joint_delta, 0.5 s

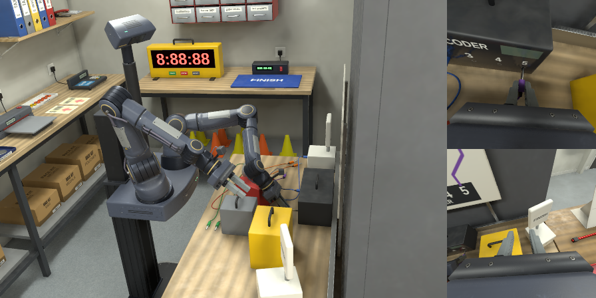R joints 53 1 38 120 78 -7 82, 505 -360 1151, 81 -14 -57, -17 -98 0, 32. L joints 12 82 47 90 50 -58 98, 604 -13 857, 62 -8 -78, 0 -99 10, 13. Torso joints 585. Base. Camera 811 -1607 1957, -25 86 -45, 97 24 -8

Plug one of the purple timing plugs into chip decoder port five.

L496504499477508512484487 B500500500
